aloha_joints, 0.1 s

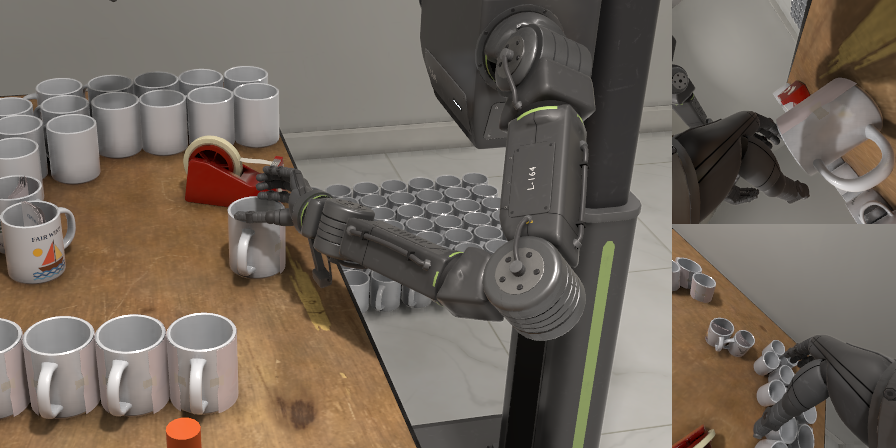R joints 137 47 -118 106 -89 69 -123, 535 -193 1152, 0 0 -100, 100 0 0, 81, tips 13 -10 103, 18 89 104, 3 90 105, -11 90 102, -24 88 86. L joints 25 58 -59 126 117 -10 -152, 417 43 910, 83 -53 -17, 54 84 0, 64, tips 13 -1 104, 18 -77 105, 4 -78 105, -11 -78 102, -23 -79 90. Torso joints 693. Camera 629 1444 1654, -20 -85 -48, -98 22 2
[0.442, 1.014, -1.030, 2.206, 2.040, -0.182, -2.654, 0.79, 0.013, -0.001, 0.104, 0.018, -0.077, 0.105, 0.004, -0.078, 0.105, -0.011, -0.078, 0.102, -0.023, -0.079, 0.090, 2.399, 0.821, -2.061, 1.852, -1.547, 1.196, -2.145, 1.00, 0.013, -0.010, 0.103, 0.018, 0.089, 0.104, 0.003, 0.090, 0.105, -0.011, 0.090, 0.102, -0.024, 0.088, 0.086, 0.693]

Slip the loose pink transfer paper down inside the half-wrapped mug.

[0.330, 1.065, -0.927, 2.266, 2.050, -0.202, -2.677, 0.79, 0.013, -0.002, 0.104, 0.017, -0.078, 0.105, 0.004, -0.078, 0.105, -0.010, -0.078, 0.102, -0.023, -0.079, 0.090, 2.400, 0.821, -2.060, 1.853, -1.547, 1.197, -2.145, 1.00, 0.013, -0.010, 0.103, 0.018, 0.089, 0.104, 0.003, 0.090, 0.105, -0.011, 0.090, 0.102, -0.024, 0.088, 0.086, 0.692]
